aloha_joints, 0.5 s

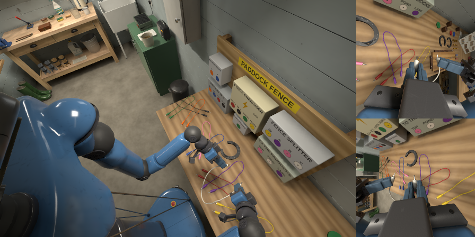R joints -5 -2 126 33 -93 9, 468 -61 233, 36 58 -73, 23 -82 -53, 11. L joints -4 -2 126 34 -95 9, 466 62 235, 35 -58 -73, -23 -81 53, 11. Torso joints 803. Base. Camera 277 -117 1024, 12 55 -83, 89 -42 -15
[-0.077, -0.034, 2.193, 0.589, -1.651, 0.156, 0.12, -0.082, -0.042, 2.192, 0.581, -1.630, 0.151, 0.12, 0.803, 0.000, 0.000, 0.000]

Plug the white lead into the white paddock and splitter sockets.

[-0.203, -0.003, 1.987, 0.400, -1.354, 0.253, 0.00, -0.041, 0.032, 2.112, 0.429, -1.598, 0.117, 0.00, 0.803, 0.000, -0.001, 0.000]
